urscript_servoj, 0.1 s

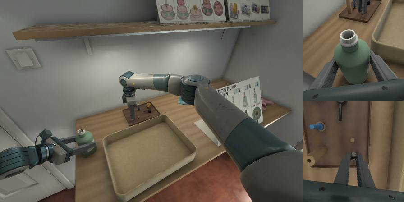R joints 88 11 -96 63 -89 83 -41, 732 -41 42, 0 0 -100, -100 -6 0, 16. L joints 70 68 -92 129 -142 28 -141, 581 198 65, 58 -58 -57, -71 -71 0, 71. Torso joints 625. Head -14 36. Camera 141 -19 586, 78 -20 -59, -24 -97 0
servoj([1.5345, 0.1837, -1.6739, 1.0929, -1.5565, 1.4565, -0.7181]) # right
rq_move(224) # right
servoj([1.2153, 1.1838, -1.6082, 2.2438, -2.4728, 0.4961, -2.4531]) # left
rq_move(113) # left
set_torso([0.625])
set_head([-0.2436, 0.6272])

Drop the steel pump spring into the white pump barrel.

servoj([1.6000, 0.1917, -1.6486, 1.1404, -1.5236, 1.5074, -0.6821]) # right
rq_move(229) # right
servoj([1.2159, 1.1834, -1.6095, 2.2426, -2.4700, 0.4955, -2.4540]) # left
rq_move(134) # left
set_head([-0.2409, 0.6274])
